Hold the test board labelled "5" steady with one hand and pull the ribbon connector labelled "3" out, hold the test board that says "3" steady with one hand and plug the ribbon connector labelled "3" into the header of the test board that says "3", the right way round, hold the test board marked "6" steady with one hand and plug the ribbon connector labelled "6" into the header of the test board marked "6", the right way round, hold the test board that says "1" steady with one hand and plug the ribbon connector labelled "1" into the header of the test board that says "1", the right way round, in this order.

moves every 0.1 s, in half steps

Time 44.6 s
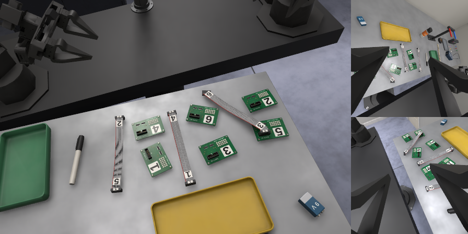C556 R445606369579561495502490400066 L534583356460561431409465522066

R503490499499500497500 L499484502497500503500
L493500491496496499500
L479522475498490495500
L461556456500484487500
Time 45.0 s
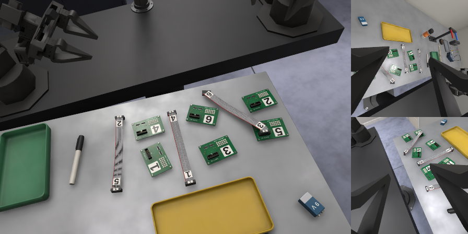C556 R445606369579561495502490400066 L533585355464562430408467518066

L447588440505478481478
L440608431507474475500
L438616426506470472500
L436624425507468470500
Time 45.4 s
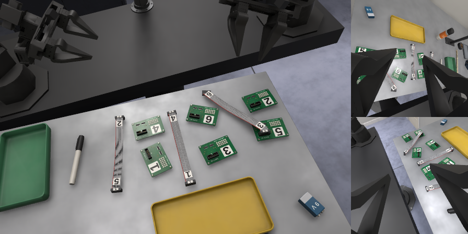C556 R445606369579561495502490400066 L525603345483569430403478501044

L438624426507468469500
L438624426507468469500
L442620425507470470500
L443616428506470472500
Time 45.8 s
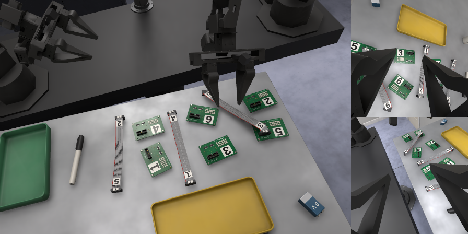C556 R445606369579561495502490400066 L516624334508574433402494483044

L448606432505472474500
L453594442504476478500
L462582454504480484500
L473572469502486490500
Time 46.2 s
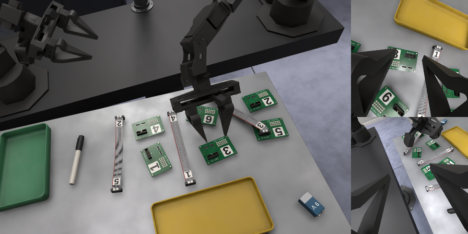C556 R445606369579561495502490400066 L509641325525574438405507470044

L483564483500492494500
L490546492499498497500
L493522495
hold
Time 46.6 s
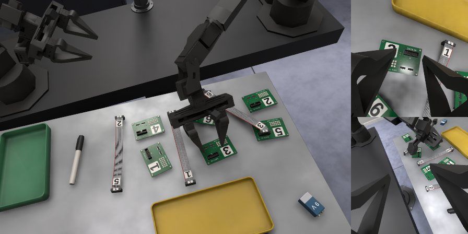C556 R445606369579561495502490400066 L508650324529574440406510468044

L493492495
hold
hold
L495486490495500502500
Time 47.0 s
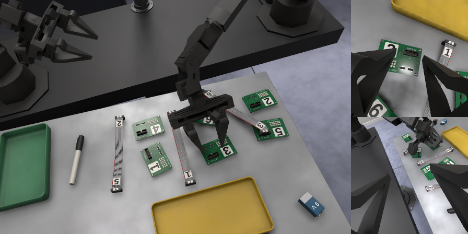C556 R445606369579561495502490400066 L508650324529574440406510468044

L497484480494498504500
L498488476492496505500
L499498480494498504500
L500504487
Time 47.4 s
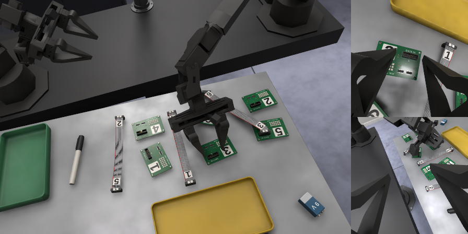C556 R445606369579561495502490400066 L508652323529574439406509467044

L499504491
L500500494
L502498494497500501479
hold
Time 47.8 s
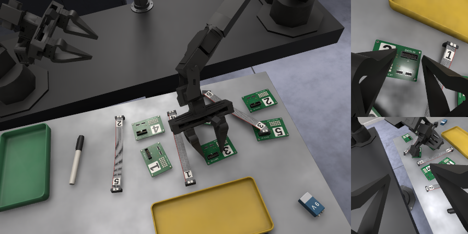C556 R445606369579561495502490400066 L508653322528574439406508467028

hold
hold
L501492496
L500472496495498502494
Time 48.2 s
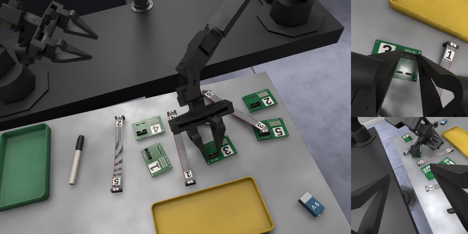C556 R445606369579561495502490400066 L508653322528574439406508467027

L495442496491496507500
L497442501492488505500
L505462510494478504500
L509474521495468502500
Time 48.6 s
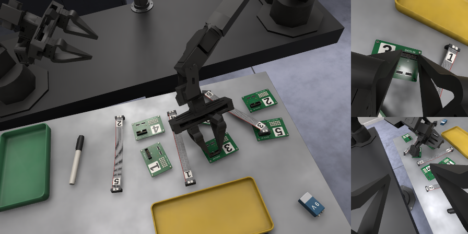C556 R445606369579561495502490400066 L509651324533573440409508460027

L517482530494458504500
L521488535495452502500
L522486534495454502500
L518486528495462502500
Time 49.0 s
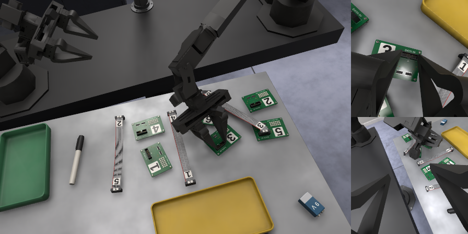C556 R445606369579561495502490400066 L514652329546573449421507439027

L511488517497476503500
L504488508497486503500
L497488501497494503513
hold
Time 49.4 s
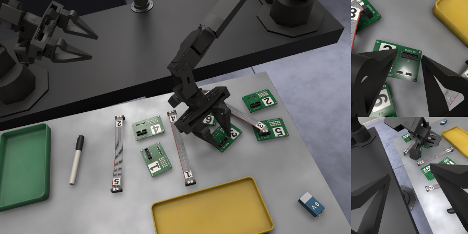C556 R445606369579561495502490400066 L515652331550573453427506432040

hold
R519496494489494500500 L495460496493500506500
R543504486473486505500 L494420498488500510500
R570514479458476510500 L504392500493504512500
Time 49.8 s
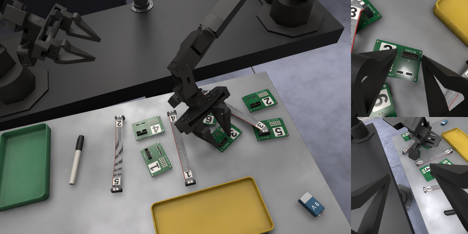C556 R448608368578563494506484402066 L515652331550573453427506432040

R586522476448470513460 L521374501507510515500
R594528475441466515460 L541382504524518515500
R599532475438464518460 L561410508539524514500
R603532474434462518500 L571432511547530517500
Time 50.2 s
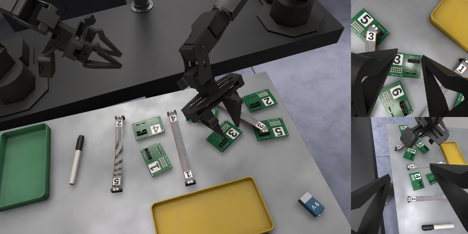C556 R461614364572569488526457413057 L521643333542582462419514443040

R604532472433460520500 L572444512550534521500
R606532473433458520460 L572448514550538525500
R606532473433458520474 L571452515547540530500
R606534473433458520500 L568452517541540534500
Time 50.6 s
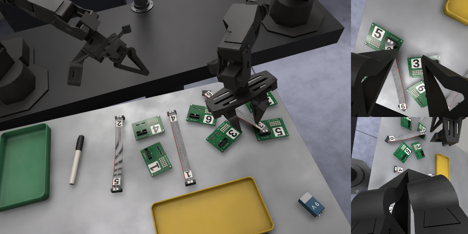C556 R475621359566572478550437441000 L531642335527595483407521468040

R606536473433460520500 L567452516534538536500
R608536474430460521500 L560470516530532534500
R607534475430460521500 L551498517528526529500
R607532475432460522500 L536516511522518521500
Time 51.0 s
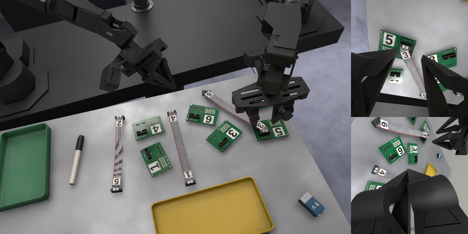C556 R490629355562571466568430478000 L540644338510599500401510489040

R607532475433460520500 L520520503514510514500
R607532475433460520500 L509518499
R607532475433460520500
R605532475433460520500
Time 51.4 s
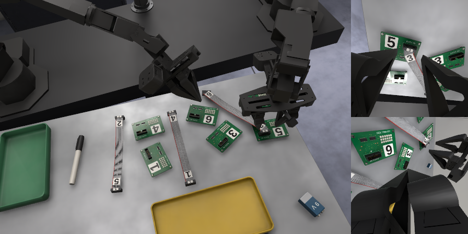C556 R506636350561565455578439517000 L542647338506600505400507493040

R603532476433462520500
R597530478436464519500
R594526481441466517500
R587520483445468516500
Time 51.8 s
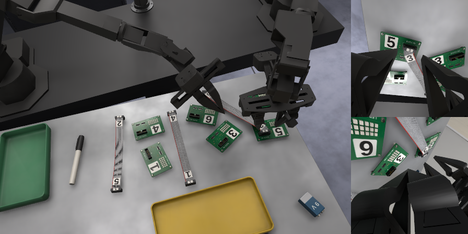C556 R520644346563557447577461550000 L542647338506600505400507493040

R579514482450472514500
R561504486460478509500
R541494492
hold
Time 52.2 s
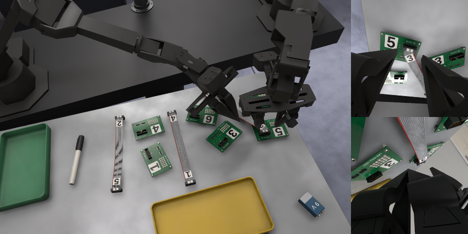C556 R528648344565551444573477564000 L542647338506600505400507493040

hold
R510470502
R506442507496500492500 L499496497499500497500
R503416514497500490500 L499498497
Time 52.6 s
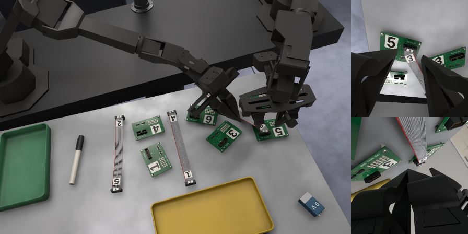C556 R528648344565551444573478565000 L542648338507600505401507493040

R509424527 L498498499500500496500
R517436536498498493500 L496494499
R518440532 L494492498498500499500
L495490496
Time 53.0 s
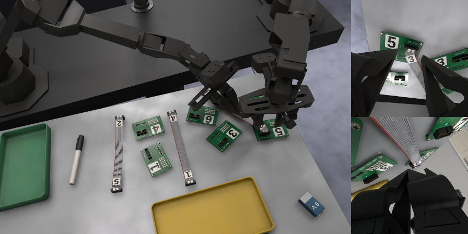C556 R529647348565552444573479565000 L542649338509599506401509493040

hold
hold
L494500498497500501500
L494510500499500502500
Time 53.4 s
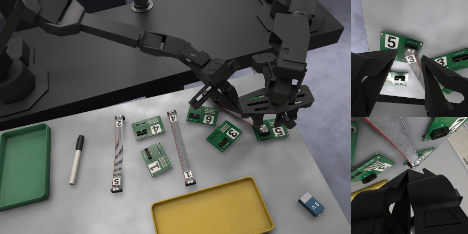C556 R529647349565552444573479565000 L542649338508599506401509493040

L494520500
L496522500
L497518501
L498512499
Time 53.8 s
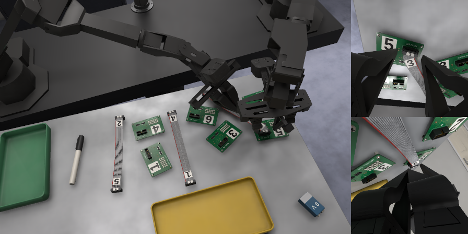C556 R529647349565552444573479565000 L542652338508599507401509493040

hold
hold
hold
hold
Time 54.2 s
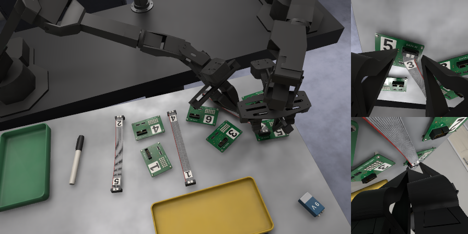C556 R529647349565552444573479565000 L542653338508599507401509493040

L497496497
L498494493499500502490
hold
L498490493497500501500
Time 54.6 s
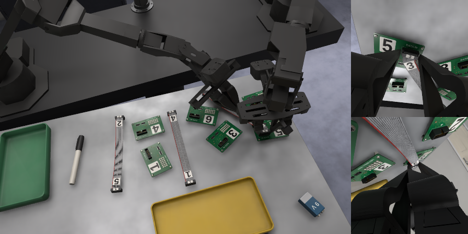C556 R529647349565552444573479565000 L542654338508599508401509493030

hold
L498486493497500501470
hold
hold
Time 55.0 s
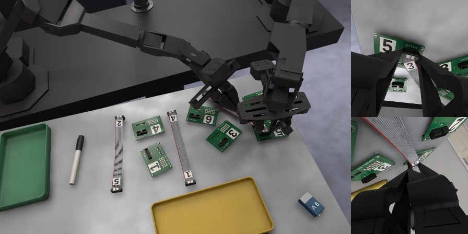C556 R529647349565552444573479565000 L542654338508599508401509493027

hold
R519470488 L493486491496494500500
R531484473 L486486491496486500500
R538498461496498492500 L481486489495476502500
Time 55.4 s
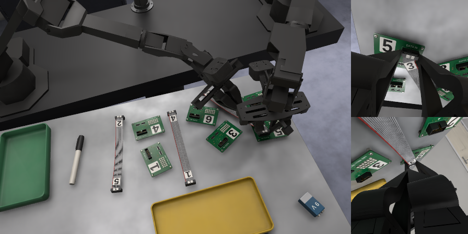C556 R532646347566551444572478565000 L542654338508599508401509488027

R539508452498498493500 L479486488495470502500
R535504457 L479486488495472502500
R530498466499498491500 L481488489496476500500
R521490478
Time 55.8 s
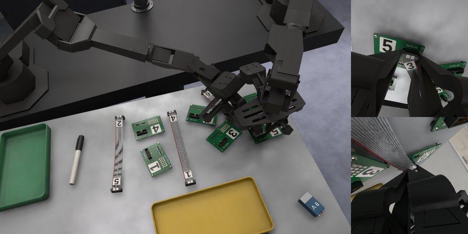C556 R536651341566550444572478566000 L539654337507599508404509473027

hold
hold
hold
hold
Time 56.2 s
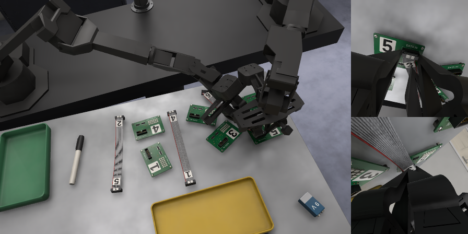C556 R536652341567549444572478566000 L539654337507599508405509472027

R510480489500502496500
R512486485500504494500
R513488483
R508492484500504496500
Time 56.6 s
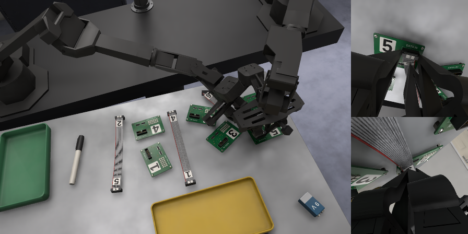C556 R537653341567549444572477566000 L539654337507599508405509472027

R500514487500504500500
R490546492502502507500
R477594494505504517500
R465636496506504524500
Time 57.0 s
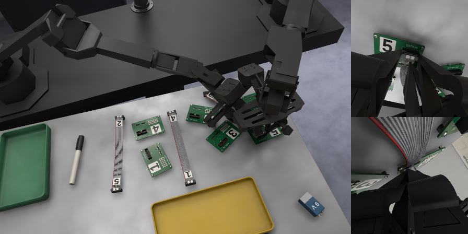C556 R537654340567549444572477565000 L539654337508599508405509472027

R463644497 L491486495497500503500
R463646497506504525500
hold
hold
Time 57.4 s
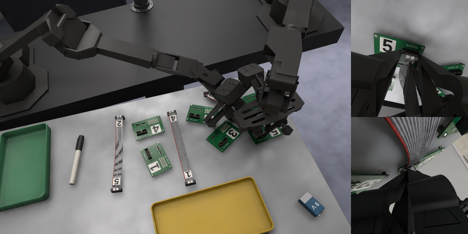C556 R537654340567549444572477565000 L539654337508599508405509472027

L491486497497500503510
L491486497497500503505
hold
hold
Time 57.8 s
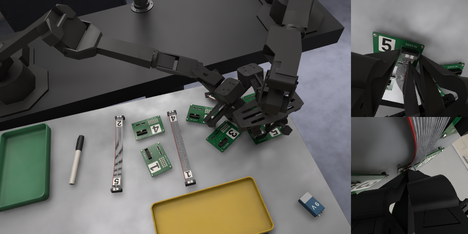C556 R538654340567549444572477566000 L539654337507599508404509472032

L494484493495500502500
L496466492490500503500
L499450491486502503500
L499444491
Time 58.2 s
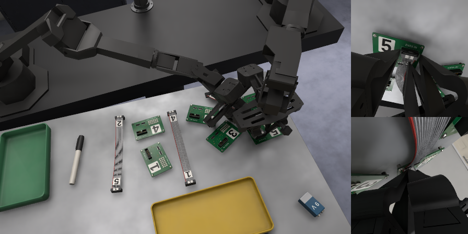C556 R538654340567549444572477566000 L539655337507599507404509472032

L499442491486502503500
hold
hold
L495448490
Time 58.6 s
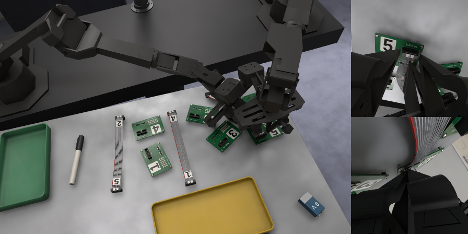C556 R538654340567549444572477566000 L539653337507600506404509472032

L494446487
hold
hold
hold
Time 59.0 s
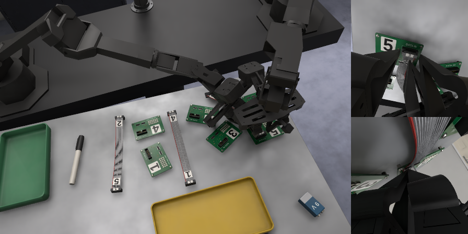C556 R538654340567549444572477566000 L539653336507600506404509472032

hold
L495450490488500504497
L495450490488500504497
hold
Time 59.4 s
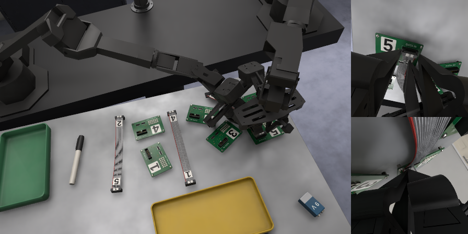C556 R538654340567549444572477566000 L539653336507600506404509472029

L495450490488500504471
hold
hold
hold
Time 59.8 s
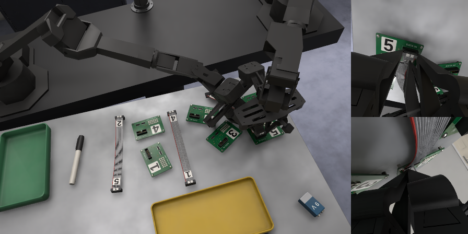C556 R538654340567549444572477566000 L539653336508600506404509472024

hold
L493450489490500505510
L493450489490500505503
L495462492
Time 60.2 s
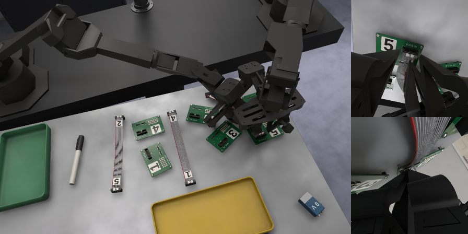C556 R538654340567549444572477566000 L539653336508600506404509472027

L500480496494500504500
L501490496497500503500
L503492499
L503492497497500501473
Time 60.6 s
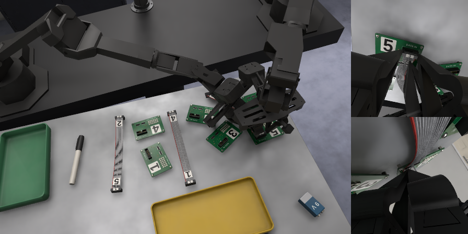C556 R538654340567549444572477566000 L539653336507600506404508472024

L501492496
hold
hold
hold
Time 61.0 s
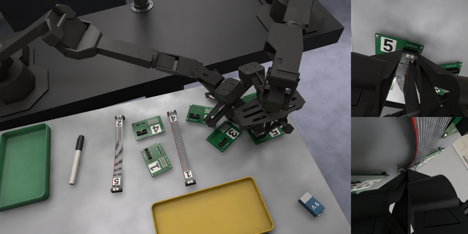C556 R538654340567549444572477566000 L539653336507600506404508472024

hold
L498458493490500503500
L495428490483500506500
L496418488479502516500
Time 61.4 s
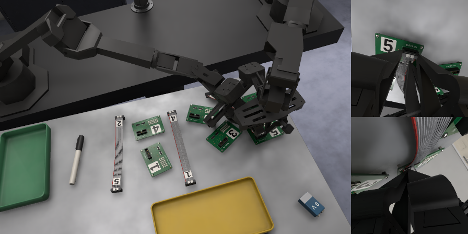C556 R538654340567549444572477566000 L539653336507600505404508472024

L496418488477502521500
L495442490484502513500
L495466490494500500500
L495470490499498487500
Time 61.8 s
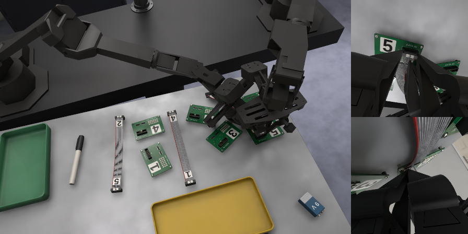C556 R538654340567549444572478566000 L539653337504600504404505473024

L493464489500498483500
L495442490491500495500
L495420490481500512500
L496416488477502523500
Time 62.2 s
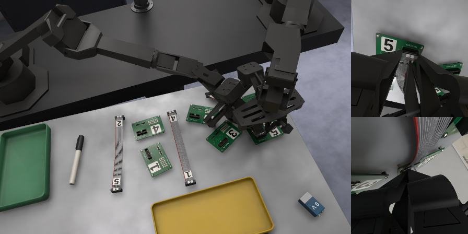C556 R538654340567549444572478566000 L539653337508600506404509472024

L496420488476502525500
L495442490484500513500
L495464490494500498500
L495468490499498487500
